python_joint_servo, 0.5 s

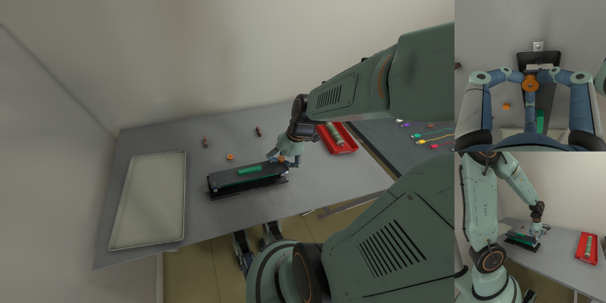R joints 16 -4 131 5 41 -167, 295 -84 80, 1 1 -100, -84 55 0, 25, tips 0 -20 132, 18 10 133, -18 10 133. Torso joints 153. Base. Head -14 56. Camera 51 193 591, 54 -14 -83, -24 -97 0
arm.servo_j([0.280, -0.066, 2.292, 0.095, 0.722, -2.911])
arm.gripper.move(0.025)
arm.move_thumb(0.000, -0.020, 0.132)
arm.move_index(0.018, 0.010, 0.133)
arm.move_middle(-0.018, 0.010, 0.133)
torso.move(0.153)
base.move(0.000, 0.000, 0.000)
head.move(-0.245, 0.978)

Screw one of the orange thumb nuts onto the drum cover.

arm.servo_j([0.279, -0.066, 2.291, 0.094, 0.725, -2.537])
arm.gripper.move(0.005)
arm.move_thumb(0.000, -0.007, 0.123)
arm.move_index(-0.001, 0.000, 0.119)
arm.move_middle(0.000, -0.001, 0.119)
